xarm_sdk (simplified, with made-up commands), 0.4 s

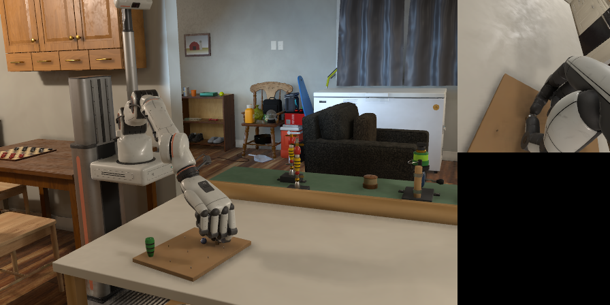R 752 -505 20, -1 0 -100, 97 -25 -1, 0, tips 24 52 155, 26 78 157, 9 63 94, -14 59 84, -31 58 76. Base. Camera 1369 -1549 535, -47 86 -21, 88 47 -3
arm.set_servo_cartesian([752.2, -504.7, 19.6, -179.5, -0.1, 75.3])
arm.set_gripper_position(0)
arm.move_thumb(24.4, 51.8, 154.7)
arm.move_index(26.0, 77.9, 156.7)
arm.move_middle(9.5, 62.5, 93.8)
arm.move_ring(-14.5, 58.9, 84.3)
arm.move_little(-30.8, 57.6, 76.0)
base.move(0.0, 0.0, 0.0)

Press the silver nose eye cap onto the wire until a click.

arm.set_servo_cartesian([752.1, -504.3, 25.0, -179.5, -0.1, 75.3])
arm.set_gripper_position(1)
arm.move_thumb(24.3, 55.3, 153.4)
arm.move_index(26.1, 75.0, 155.5)
arm.move_middle(9.4, 62.5, 93.6)
arm.move_ring(-14.8, 59.2, 84.2)
arm.move_little(-30.3, 57.5, 75.8)
